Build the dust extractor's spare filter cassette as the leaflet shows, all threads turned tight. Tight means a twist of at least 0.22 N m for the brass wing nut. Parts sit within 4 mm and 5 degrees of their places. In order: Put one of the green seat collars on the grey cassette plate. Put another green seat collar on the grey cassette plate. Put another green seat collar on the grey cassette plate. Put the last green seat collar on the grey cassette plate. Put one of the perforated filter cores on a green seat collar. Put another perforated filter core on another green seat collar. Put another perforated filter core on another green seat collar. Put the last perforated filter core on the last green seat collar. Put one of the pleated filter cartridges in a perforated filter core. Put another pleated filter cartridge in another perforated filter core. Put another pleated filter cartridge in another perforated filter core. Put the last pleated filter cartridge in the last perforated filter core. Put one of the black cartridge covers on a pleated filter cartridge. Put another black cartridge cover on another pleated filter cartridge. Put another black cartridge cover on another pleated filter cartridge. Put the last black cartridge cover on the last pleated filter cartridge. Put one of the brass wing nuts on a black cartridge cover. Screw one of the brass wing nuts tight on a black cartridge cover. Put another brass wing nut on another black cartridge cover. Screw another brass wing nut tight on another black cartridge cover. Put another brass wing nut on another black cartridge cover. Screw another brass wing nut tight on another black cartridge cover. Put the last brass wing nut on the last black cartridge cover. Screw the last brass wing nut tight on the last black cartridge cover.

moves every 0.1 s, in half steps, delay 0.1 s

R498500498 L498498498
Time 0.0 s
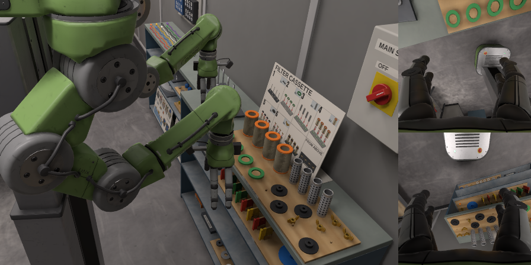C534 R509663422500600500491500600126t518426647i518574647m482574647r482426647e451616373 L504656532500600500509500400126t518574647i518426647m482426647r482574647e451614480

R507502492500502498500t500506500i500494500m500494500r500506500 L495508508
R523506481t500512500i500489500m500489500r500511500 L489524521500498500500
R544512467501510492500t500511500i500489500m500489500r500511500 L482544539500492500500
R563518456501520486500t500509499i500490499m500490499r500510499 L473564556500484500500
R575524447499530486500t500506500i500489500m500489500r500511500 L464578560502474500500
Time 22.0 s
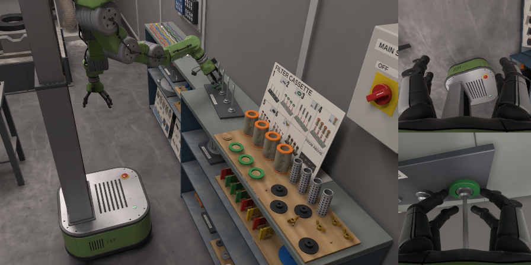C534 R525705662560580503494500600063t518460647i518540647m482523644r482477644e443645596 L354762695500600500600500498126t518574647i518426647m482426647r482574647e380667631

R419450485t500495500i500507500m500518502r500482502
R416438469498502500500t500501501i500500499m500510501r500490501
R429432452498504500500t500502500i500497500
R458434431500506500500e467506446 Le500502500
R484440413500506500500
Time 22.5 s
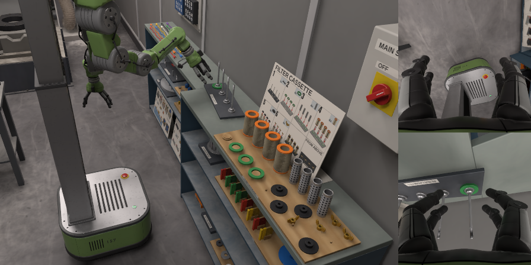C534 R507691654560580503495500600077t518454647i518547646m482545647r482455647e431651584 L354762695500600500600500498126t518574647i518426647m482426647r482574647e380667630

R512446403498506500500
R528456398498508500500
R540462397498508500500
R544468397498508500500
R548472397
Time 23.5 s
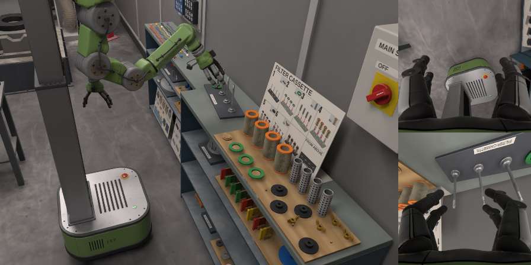C534 R523675605560580497505500600076t518454646i518546647m482545647r482455647e429653563 L354762695500600500600500498126t518574647i518426647m482426647r482574647e380667630

R539486395500508498500e504496474
R537488393500508498500e504498474
R533486392498506498500e506500476
R527488390498506500500e506498476
R523492388500506500500e504500476
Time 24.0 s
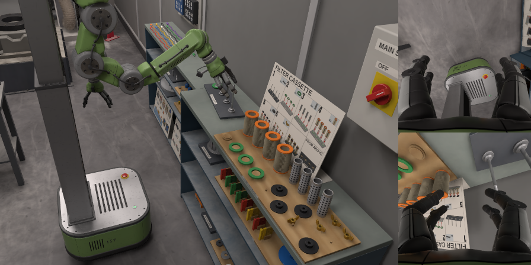C534 R534671575560580494510500599076t518454646i518546647m482545647r482455647e430652554 L354762695500600500600500498126t518574647i518426647m482426647r482574647e380667630

R521496388500506500500e504500476
R517502389498506498500e502502476
R511512389498508498500e500504476
R507526393e497508478
R504540400500506500500e493510480
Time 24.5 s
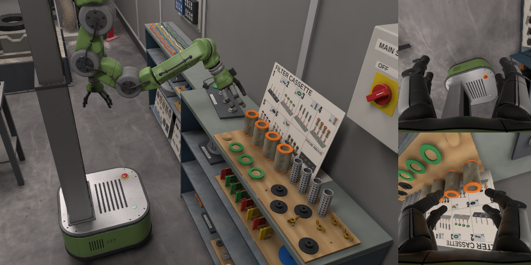C534 R538672549560580491515500599076t518454646i518546647m482545647r482455647e431653549 L354762695500600500600500498126t518574647i518426647m482426647r482574647e380667630

R500562412500506500500 Le498496500
R499576426
R497580450
R498574472498504498500
R497554490
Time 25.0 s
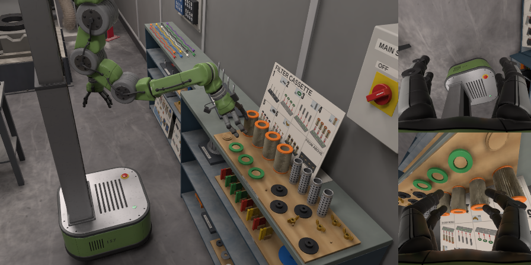C534 R539690527559580489518500598076t518454646i518546647m482545647r482455647e427658545 L354762695500600500600500498126t518574647i518426647m482426647r482574647e380667630

R498534498
R498514500500500500500
hold
R498498500
hold
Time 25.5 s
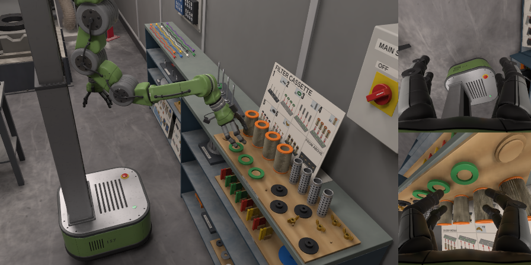C534 R539696527559580488520500598076t518454646i518546647m482545647r482455647e427659545 L354762695500600500600500498126t518574647i518426647m482426647r482574647e380667630

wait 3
R498498502
hold
hold
R500500500
hold
R498506500t500505500i500495500m500496500r500504500e500512500 Le502510496
R498520500
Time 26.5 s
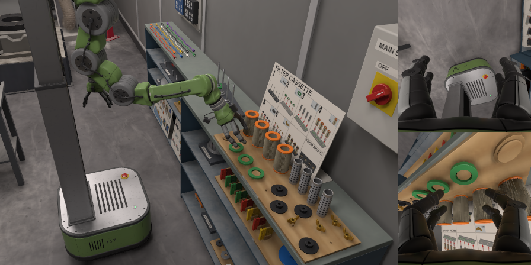C534 R539696527559580488520500598076t518454646i518546647m482545647r482455647e427659545 L354762695500600500600500498126t518574647i518426647m482426647r482574647e380668630

R498534500i500495500m500496500r500504500
R500538500t500503500i500495500m500495499r500505499
R498538500t500501500i500499500m500498500r500502500
R500528500
R498518500m500501500r500499500
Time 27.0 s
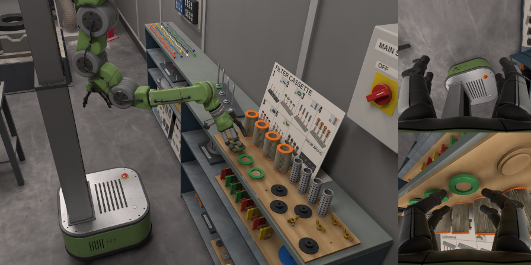C534 R539705527559580488520500598064t518460646i518540647m482540647r482460647e426662545 L354762695500600500600500498126t518574647i518426647m482426647r482574647e380668630

hold
hold
hold
Rt500506500i500494500m500494500r500506500
Rt500511500i500489500m500489500r500511500
Rt500512500i500488500m500488500r500512500
